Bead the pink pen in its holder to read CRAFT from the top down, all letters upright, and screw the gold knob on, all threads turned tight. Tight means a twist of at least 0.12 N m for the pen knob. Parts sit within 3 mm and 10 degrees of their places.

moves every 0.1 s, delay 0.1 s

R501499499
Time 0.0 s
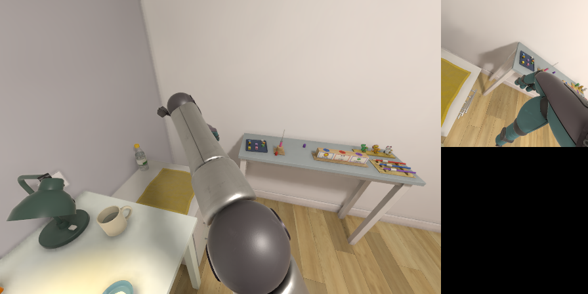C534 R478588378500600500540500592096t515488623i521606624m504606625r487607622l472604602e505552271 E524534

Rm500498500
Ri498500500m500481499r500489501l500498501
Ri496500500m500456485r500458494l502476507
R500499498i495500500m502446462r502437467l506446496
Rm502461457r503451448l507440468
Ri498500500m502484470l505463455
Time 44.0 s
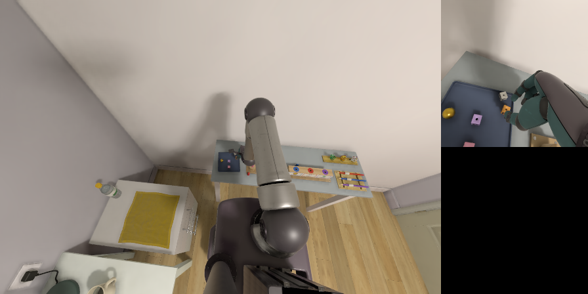C559 R525735375475597507526500597010t515528625i515564625m507543574r490540566l479539559e529598343 E505559

R498513499
R498518499
R498519500
R499514500
R500510499t500507500i500497501
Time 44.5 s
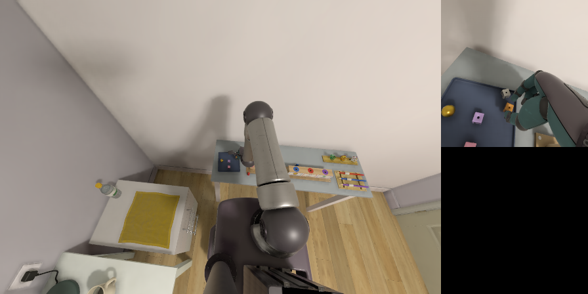C559 R525739375475597507526500597010t515528625i515564625m507543574r490540566l479539559e528603343 E505559

hold
R501502499500499500500t500507499i500496500
Ri500496500
Rt500507498i501492498
Rt501513496i502486495m500500497r500500497l500500498
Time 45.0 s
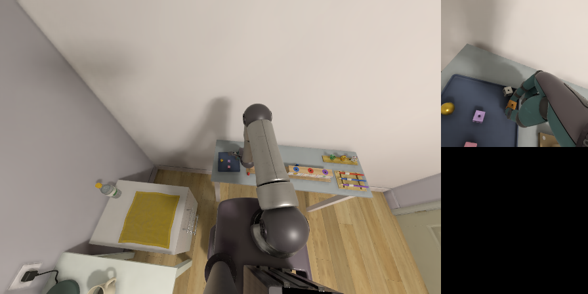C559 R524742375475597507525500597004t515534625i515562626m507543574r490540566l479539559e528606344 E505559

Rt501518494i503482493l501500497
Rm500500497r500500497
Rt502519493m500500497r500500497l501501498
R500498499m500500497l500500498
R500492499m500500497r500500497l500500498
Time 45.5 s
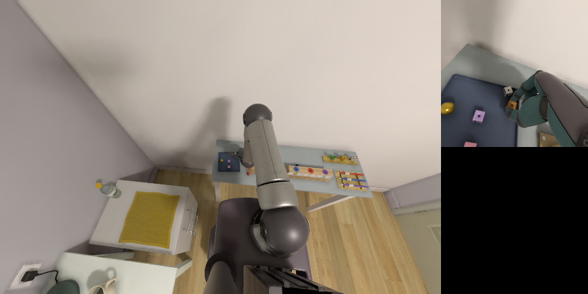C559 R524742375475597507525500597002t515535625i516560625m507543570r490540562l479540556e529606344 E505559

R500483499500499500500
R501471499500495500500m500500497r500501497l500501498
R503463498500491500500
R504463498500485500500t502517494m500500497l500501498
R505466497500481500500r499501498l500501498
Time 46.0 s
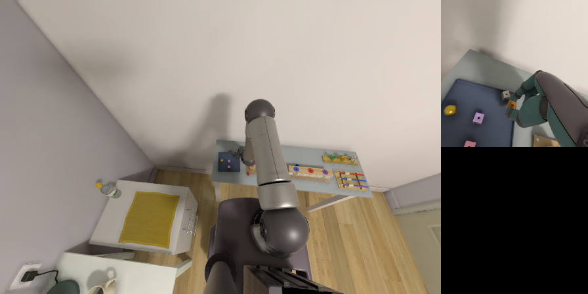C559 R524737375475597506523500597002t515535624i515561625m507544566r491541558l479540553e530599343 E505559

R505469497500477500500e529472494
R506471496500476500500m500501498r499501499
R506472496500476500500
R506472496500476501500
R506471497500475501500
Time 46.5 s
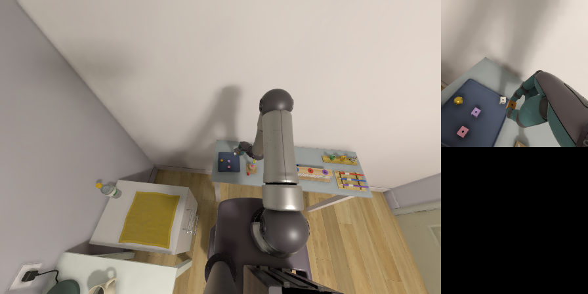C559 R526723374475597498492500600002t515535624i515561625m507544563r490542556l478542551e541587340 E505559

R506472496500475500500
R506472496500475500500
R506472496500476500500
R506472497500476500500
R506473497500475500500
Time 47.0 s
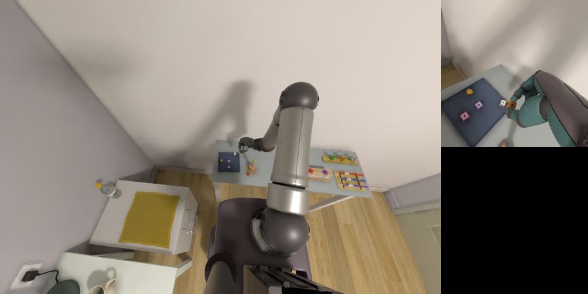C559 R528712373476597490460500592002t515535624i515561625m507545562r490542556l478542551e553578335 E505559

R506474495500475500500
R508476494499475500500
R509480492499475500500
R512483490499475500500
R514487488499475500500
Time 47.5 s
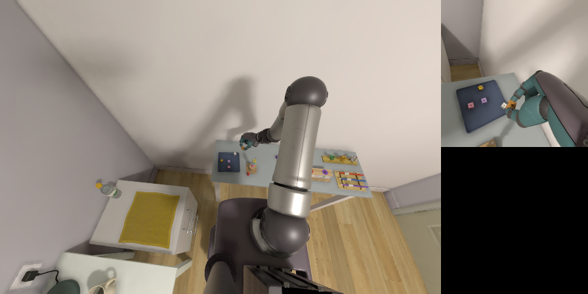C559 R530702372481597483432499573002t515535624i515561625m507545562r490542556l478542551e552571332 E505559

R517491487500476500500
R519494486499476500500
R521497485499476500500
R522499484500475500500
R523500483500475500500
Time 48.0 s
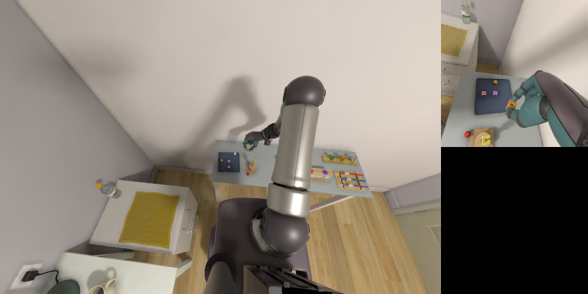C559 R537699367488597477411500546002t515535624i515561625m507545562r490542556l478542551e551572333 E505559

R523500484500476500500
R522501485500477500500
R518501487499481500500
R513500490500486500500
R508499493500491500500
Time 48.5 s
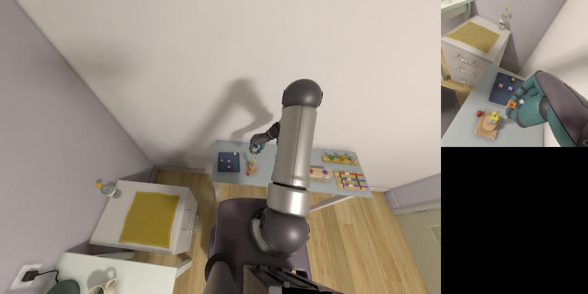C559 R546699361496597475401500516002t515535624i515561625m507545562r490542556l478542551e552575334 E505559

hold
hold
hold
R500500499
hold
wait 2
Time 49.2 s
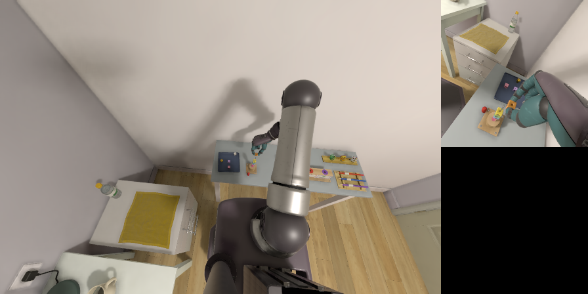C559 R548699359498597474400500508002t515535624i515561625m507545562r490542556l478542551e552576335 E505559

R500501494e503499498
R500502490500499500500e504499498
R501505489
R501509492
R501518496
R500525498
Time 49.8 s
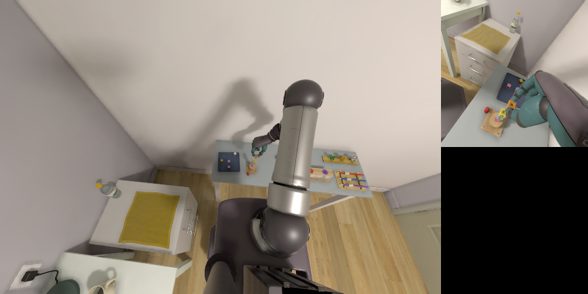C559 R548700357498597474400500507002t515535624i515561625m507545562r490542556l478542551e553576334 E505559

R500526499
R500522499t501513496i502487496r500501500
R500514499500499500500t500504499i501495499
R500507499500498500500t500499500i500501500r500499500
Rt500497500i500503500r500499500
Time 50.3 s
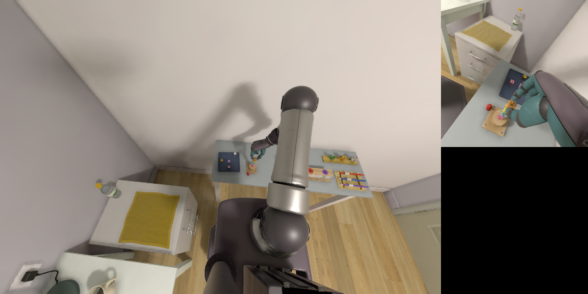C559 R548709356498596474400500507003t515535625i515561626m507545562r490543556l478542551e554583337 E505559

Rt500495500i499505500
Rt500492500i499507500m500499505r500500503l500500503
Rt500494500i500503500m500499504r500499504l500499503
Rm499499507r500499507l501498506
hold
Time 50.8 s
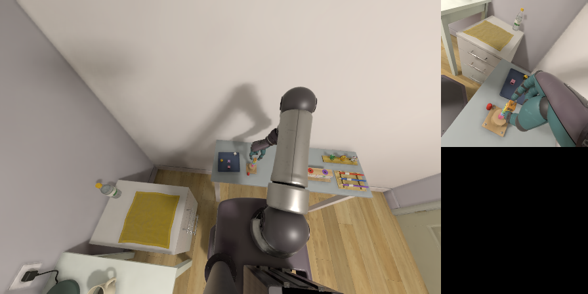C559 R548710357498596474400500505014t515527625i515568626m507544566r490541559l478541553e554584338 E505559

R500498499r500500504l500500503
R500492499m500500502r500500502l500500502
R500483499m500500502r500500502
R499471500m500500502
R497464503501499500500t500502500i500498500m500501503l501500501e494472489
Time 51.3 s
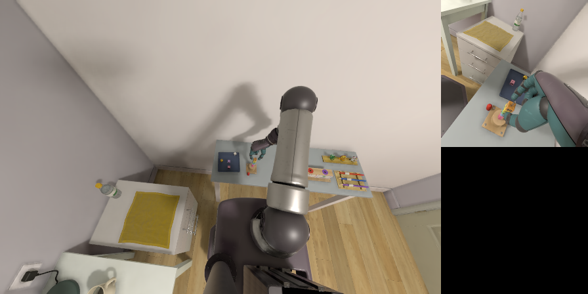C559 R548708356498596474400500505015t515526625i515568626m506543571r490540565l478540559e553582337 E505559

R488471511503497500500t500507499i500493499m500501502l501500500
R479487520505495499500t500501500i500498500m500501502l500500501
R471510527506493500500t500501500i500499500
R468530531507491500500t500499500
R468543531508490500500
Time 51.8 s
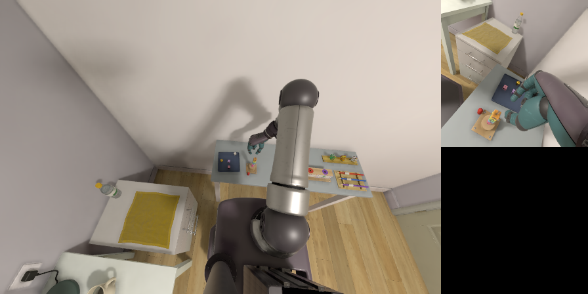C559 R543700362500598478400500501010t515529624i515564626m506544574r490540566l478539560e549576336 E505559

R468549531509490500500
R469551530509490501500e489551516
R468552529509491501500e491552513
R470551529509491501500
R471548527509491501500
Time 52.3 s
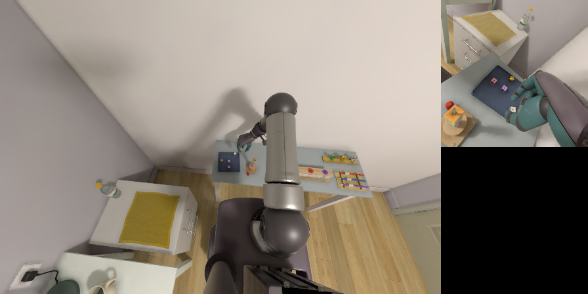C559 R530719375502599488401500487010t515529624i515564626m506544574r490540566l478539560e544594342 E505559

R477540522508493501500
R483529516506494501500
R490517509
hold
hold
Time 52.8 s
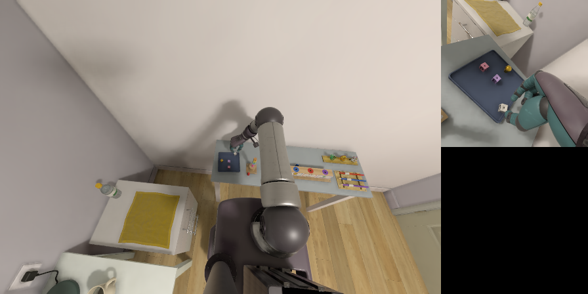C559 R521734384501600497403501478010t515529624i515564626m506544574r490540566l478539560e540611344 E505559

hold
hold
R501506498500501501500
R502513496
R502518495500502501500
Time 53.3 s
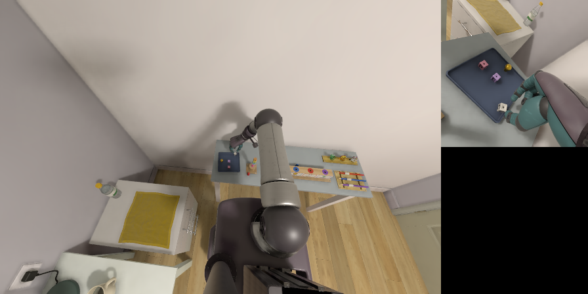C559 R521736384501600498403500478010t515529624i515564626m506544574r490540566l478539560e540612344 E505559

R502518496
R501514497
R501510498t500504500i500494500
R500505499501499500500
R500502499501498500500t500504500i500494500
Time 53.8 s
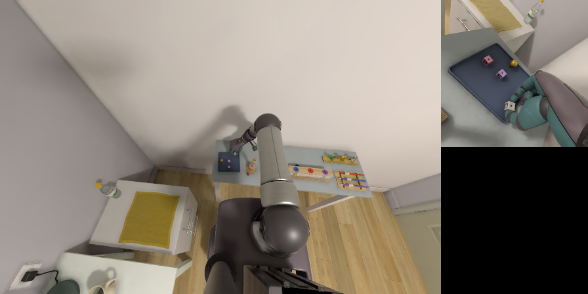C559 R521742383500600498402500479007t515531624i515562626m506544574r490540566l478539560e541618344 E505559

R500500499t500502500i501496499
Rt501508498i502490497m500500498r500500498l501500498
Rt501515495i502485494m500500497r500500497
Rt502517494i503484494m500500497r500500497l501500497
Rt501518494i503483494m500500497r500500497
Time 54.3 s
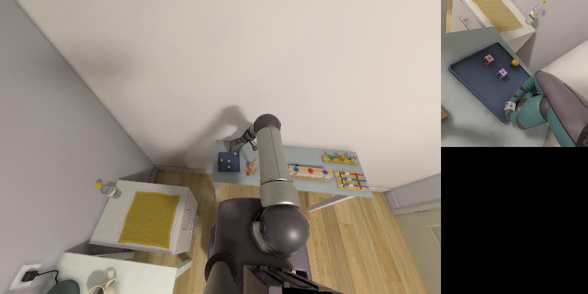C559 R521742383500600499403500477004t515532624i516558625m506544572r490540564l479539558e540619344 E505559

Rm500500497r500500497l501500498
R501498499m500500497r500500497l500500498
R501492499t502517494m500500497r500500497l500500498
R502484498
R505469495500502500500i503483493m500500497r500501497l500501498
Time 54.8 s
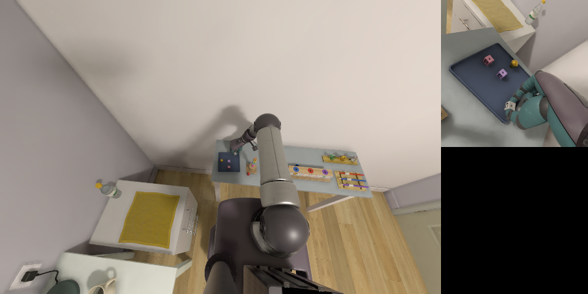C559 R521741383500600499403500477004t515533624i516558626m506544568r490540560l479540555e540618344 E505559

R511456490500505500500e511452499
R519448483500508500500m500500497l500501498
R526446476500511500500
R530445472500513500500m500501498r500501499l500501498
R532446469499514500500
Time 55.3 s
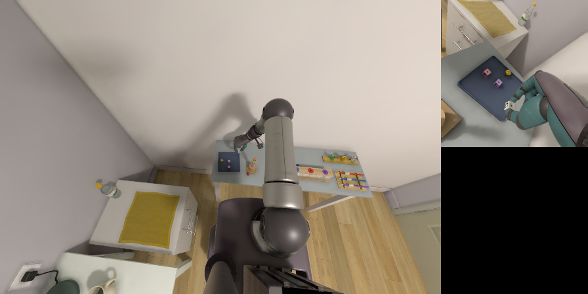C559 R527724378500600499401500486004t515533624i516558626m506544564r490541557l478541552e545599343 E505559

R533446469499515500500
R533447468499515500500r499501499e523443474
R535453467500514500500
R536460466500514500500
R532474470499511500500
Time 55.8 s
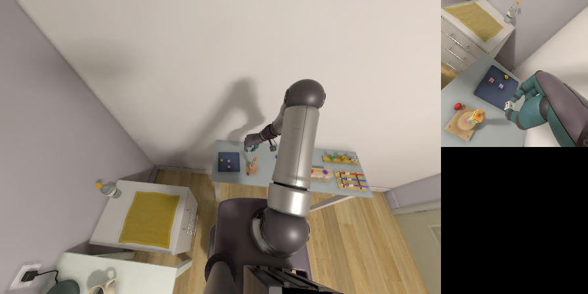C559 R540704366500600499400500506004t515533624i516558626m506545563r490542556l478542551e554575334 E505559

R526486476499509500500
R516495485
hold
hold
hold
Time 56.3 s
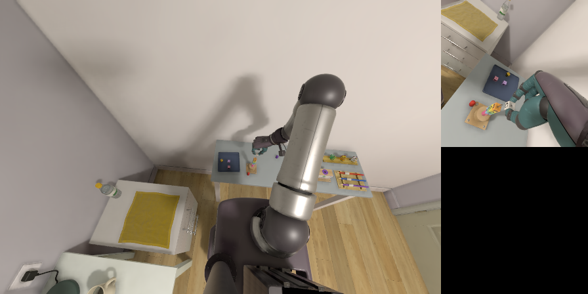C559 R548699359500600498401500516004t515533624i516558626m506545563r490542556l478542551e559567328 E505559

hold
R499500495501502500500
R498501492501504500500
R498503490501504501500
R498506491501504501500
R499511494
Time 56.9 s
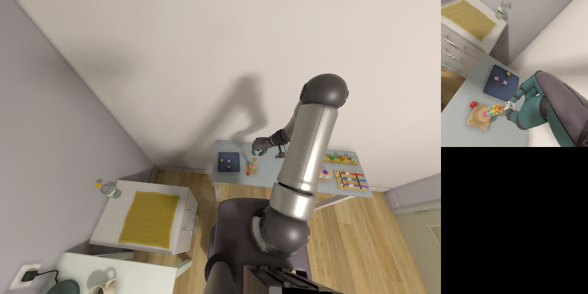C559 R548699358500600499402500519004t515533624i516558626m506545563r490542556l478542551e560566327 E505559

R500515497
R500516498
R500514499501500500500t502513496i502487495
R500509499501499500500t500504499i500496499
R500504499501498500500t500499500i500501500
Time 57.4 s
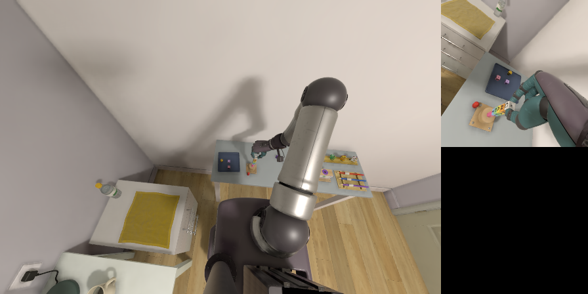C559 R547705356499600499402499521004t516533624i516559626m506545563r490542556l478542551e562570329 E505559

Rt500497500i500503500
R500500499t500495500i500504500
Rt499493500i499508499m500498503r500500503l500499504
Rt499496500i499506499m500499504r500499503l500499503
Rt500499500i499503500m500499507r500498507l501498505
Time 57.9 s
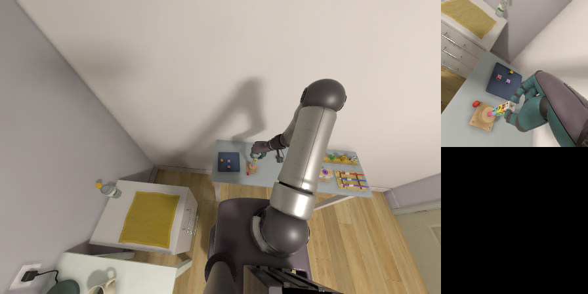C559 R548706356499600500402499519012t515527624i516564626m506545564r490542557l478541552e563571329 E505559

Rm500500504r500499504l500500503
R500498499r500500504l500501503
R500491499m500500502r500500502l500500502
R499483499r500500502
R492477501500498500500m500500502r500500502
